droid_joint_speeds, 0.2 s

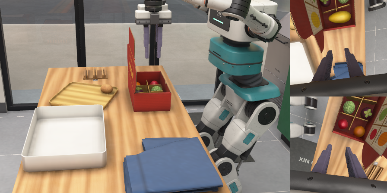R joints 110 15 -89 82 -70 101 -23, 453 -42 233, -4 -3 -100, 100 3 -4, 38. L joints 118 32 -105 67 108 -102 -65, 548 259 264, 0 8 -100, -99 15 1, 34. Torso joints 314. Base. Camera 957 1524 691, -26 -87 -41, -96 28 3

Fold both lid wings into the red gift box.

[0.08, -0.18, -0.11, -0.96, -0.15, 0.24, -0.44, 0.73, -0.31, -0.73, 0.01, -1.27, -0.11, 0.00, -0.53, 0.74, 0.002, 0.000, 0.000, 0.00]
